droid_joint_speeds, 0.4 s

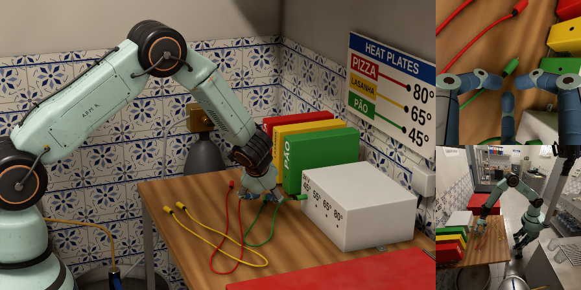R joints -8 42 95 -104 -28 123, 596 211 40, 34 53 -78, 94 -13 32, 18, tips 0 -17 133, 15 9 132, -15 8 133. Torso joints 285. Base. Camera -13 -1258 817, 29 88 -37, 95 -31 0

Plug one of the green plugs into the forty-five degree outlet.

[-0.01, 0.22, -0.34, -0.35, -0.22, 0.10, 0.87, 0.000, 0.000, 0.000, 0.000, 0.000, 0.000, 0.000, 0.000, 0.000, 0.000, 0.000, 0.000, 0.000]
